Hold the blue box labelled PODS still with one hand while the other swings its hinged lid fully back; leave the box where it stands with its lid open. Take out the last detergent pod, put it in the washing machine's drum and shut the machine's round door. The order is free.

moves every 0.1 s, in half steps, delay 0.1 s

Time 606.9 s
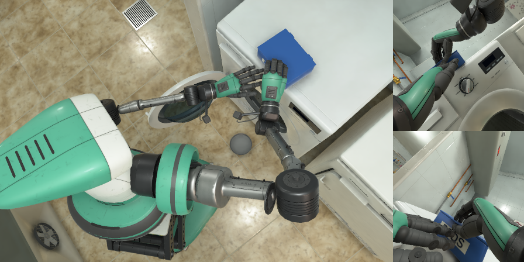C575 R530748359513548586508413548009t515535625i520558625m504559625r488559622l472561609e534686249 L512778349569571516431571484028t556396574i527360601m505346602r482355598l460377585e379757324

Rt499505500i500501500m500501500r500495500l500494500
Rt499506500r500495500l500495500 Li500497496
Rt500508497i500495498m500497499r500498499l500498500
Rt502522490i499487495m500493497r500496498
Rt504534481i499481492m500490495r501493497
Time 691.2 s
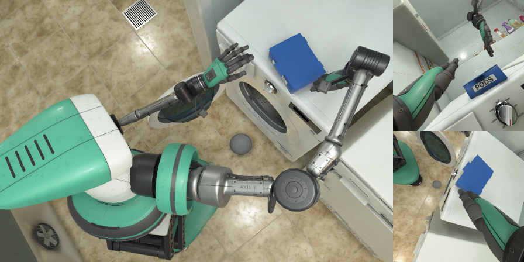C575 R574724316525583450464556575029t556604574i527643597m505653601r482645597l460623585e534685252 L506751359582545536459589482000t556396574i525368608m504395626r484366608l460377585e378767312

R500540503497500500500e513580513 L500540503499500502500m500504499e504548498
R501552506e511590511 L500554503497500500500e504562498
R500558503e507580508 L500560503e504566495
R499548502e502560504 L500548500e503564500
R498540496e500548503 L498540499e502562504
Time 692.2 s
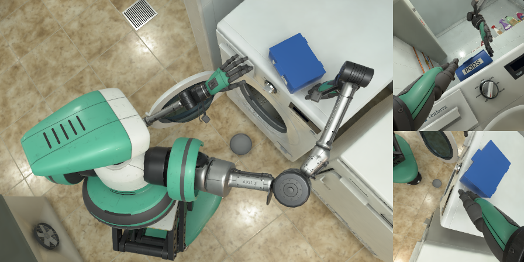C575 R574745316525582449464557574029t556604574i527643597m505653601r482645597l460623585e536715255 L506772359581546535458589481000t556396574i525367608m504400625r484366608l460377585e380795312

L500490497
hold
L499504502
R499504504
R493504512e503496510
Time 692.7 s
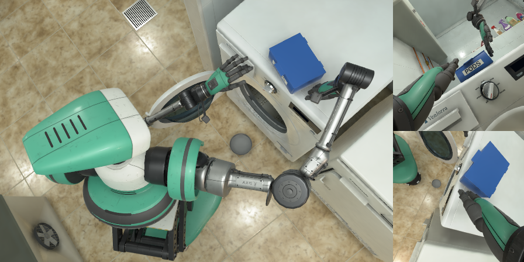C575 R574744316525583450464556575029t556604574i527643597m505653601r482645597l460623585e536716254 L506771359581546536458589482000t556396574i525367608m504400625r484366608l460377585e380796312

R487506523499500502500e500490513 L500500500
R479506532e501486518
R476506537e499486520
R473502540e498482522
R472502542m500501500e497478523
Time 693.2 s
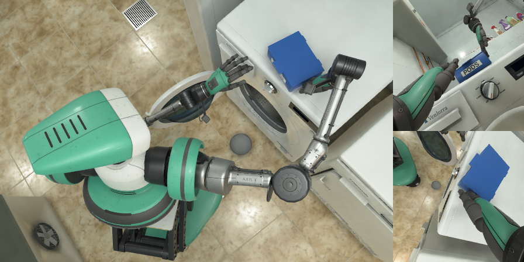C575 R570746323524583449464556574029t556604574i527643597m505653602r482645597l460623585e536714258 L506771359581546536458589482000t556396574i525367608m504400625r484366608l460377585e380796312

R469500542e498480524
R470500540500500500500
R476500537
R482496529
R495480516m499501499
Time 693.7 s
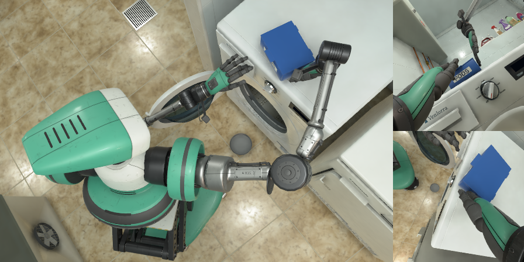C575 R563746333524582449464557574029t556604574i527643597m505653603r482645597l460623585e536709264 L506771359581546536458589482000t556396574i525367608m504400625r484366608l460377585e380796312

R510462503m499501498
R522444497502504501500m499500499
R523440503501510498500
R509456517502520497500m501500500
R493480531504530498500
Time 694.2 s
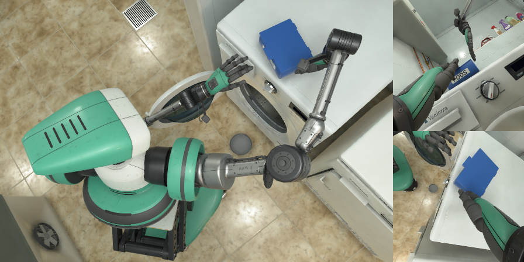C575 R566735335522583449467556576029t556604574i527643597m504653601r482645597l460623585e533702269 L506771359582546536458589482000t556396574i525367608m504400625r484366608l460377585e380796312

R486496537504536498500
R483502540504538498500
R480504541505538497500
R482506539505538497500
R482504539505538497500
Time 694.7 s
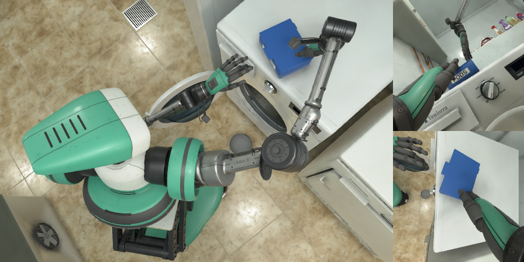C575 R561734345506585447495553584030t556604574i527643597m505654601r482645597l460623585e530697275 L506771359581546536458589482000t556396574i525367608m504400625r484366608l460377585e380796312

R482504539504538498500
R480504538506538499500
R480504538507538498500
R480504538505538497500
R480504538505538497500
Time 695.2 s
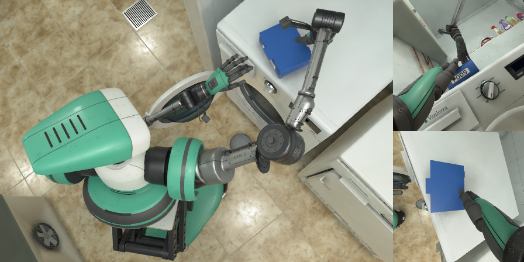C575 R556735355490587451525550583030t556604574i527643597m505654601r482645597l460623585e528694280 L506771359581546536458589482000t556396574i525367608m504400625r484366608l460377585e380796312

R481504536504540498500
R481504536506538499500
R481504536505538497500
R480504538505538497500
R480504538505538497500
